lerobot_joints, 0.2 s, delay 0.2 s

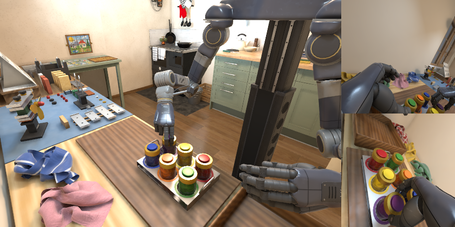R joints 62 26 -79 108 45 -76 -28, 423 -98 105, 1 2 -100, 58 82 2, 50, tips 15 15 124, 23 80 125, 6 79 125, -10 43 56, -22 42 51. L joints 89 23 -56 91 101 -84 -14, 434 253 236, 6 -92 -38, -95 6 -31, 76, tips 15 -1 125, 21 -92 125, 4 -92 126, -13 -93 121, -27 -94 107. Torso joints 639. Base. Camera 757 375 524, -52 -72 -47, -81 59 0
{"right_j1.pos": 62.2, "right_j2.pos": 25.7, "right_j3.pos": -79.0, "right_j4.pos": 107.6, "right_j5.pos": 44.9, "right_j6.pos": -76.5, "right_j7.pos": -27.8, "right_grip.pos": 52, "right_thumb_x.pos": 14.5, "right_thumb_y.pos": 14.8, "right_thumb_z.pos": 124.3, "right_index_x.pos": 23.3, "right_index_y.pos": 79.8, "right_index_z.pos": 125.5, "right_middle_x.pos": 5.7, "right_middle_y.pos": 79.1, "right_middle_z.pos": 125.3, "right_ring_x.pos": -9.9, "right_ring_y.pos": 43.1, "right_ring_z.pos": 55.9, "right_little_x.pos": -21.8, "right_little_y.pos": 41.9, "right_little_z.pos": 51.0, "left_j1.pos": 89.0, "left_j2.pos": 22.6, "left_j3.pos": -55.8, "left_j4.pos": 91.2, "left_j5.pos": 100.7, "left_j6.pos": -83.6, "left_j7.pos": -14.1, "left_grip.pos": 79, "left_thumb_x.pos": 15.0, "left_thumb_y.pos": -1.5, "left_thumb_z.pos": 124.7, "left_index_x.pos": 21.0, "left_index_y.pos": -92.3, "left_index_z.pos": 125.2, "left_middle_x.pos": 4.0, "left_middle_y.pos": -92.0, "left_middle_z.pos": 125.5, "left_ring_x.pos": -12.7, "left_ring_y.pos": -92.9, "left_ring_z.pos": 121.4, "left_little_x.pos": -27.4, "left_little_y.pos": -93.9, "left_little_z.pos": 107.4, "t1.pos": 639.3, "forward.pos": 0.0, "left.pos": 0.0, "turn_left.pos": 0.0}

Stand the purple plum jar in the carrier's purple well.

{"right_j1.pos": 62.2, "right_j2.pos": 25.8, "right_j3.pos": -78.8, "right_j4.pos": 107.6, "right_j5.pos": 45.1, "right_j6.pos": -76.7, "right_j7.pos": -27.9, "right_grip.pos": 38, "right_thumb_x.pos": 14.7, "right_thumb_y.pos": 13.7, "right_thumb_z.pos": 124.3, "right_index_x.pos": 23.3, "right_index_y.pos": 80.8, "right_index_z.pos": 125.5, "right_middle_x.pos": 5.8, "right_middle_y.pos": 80.1, "right_middle_z.pos": 125.3, "right_ring_x.pos": -10.1, "right_ring_y.pos": 43.4, "right_ring_z.pos": 55.7, "right_little_x.pos": -21.3, "right_little_y.pos": 41.1, "right_little_z.pos": 51.6, "left_j1.pos": 88.9, "left_j2.pos": 22.6, "left_j3.pos": -55.8, "left_j4.pos": 91.2, "left_j5.pos": 100.7, "left_j6.pos": -83.6, "left_j7.pos": -14.1, "left_grip.pos": 79, "left_thumb_x.pos": 15.0, "left_thumb_y.pos": -0.9, "left_thumb_z.pos": 124.2, "left_index_x.pos": 21.1, "left_index_y.pos": -92.1, "left_index_z.pos": 125.2, "left_middle_x.pos": 4.0, "left_middle_y.pos": -92.2, "left_middle_z.pos": 125.5, "left_ring_x.pos": -12.7, "left_ring_y.pos": -93.0, "left_ring_z.pos": 121.3, "left_little_x.pos": -27.3, "left_little_y.pos": -94.2, "left_little_z.pos": 107.9, "t1.pos": 639.3, "forward.pos": -0.1, "left.pos": -0.2, "turn_left.pos": 0.0}
